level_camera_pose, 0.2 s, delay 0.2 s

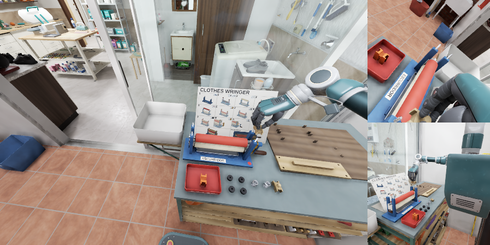R 318 392 355, 0 100 0, -100 0 10, 4, tips 15 38 124, 21 56 125, 3 57 125, -13 51 121, -28 54 109. Base. Camera 636, 0 72 69, 100 0 0
R579598339500600500400500510004t500500500i500500500m500500500r500500500l500500500 B500500500

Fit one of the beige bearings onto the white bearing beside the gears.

R580606339500600501400500510000t501510496i499494498m501496498
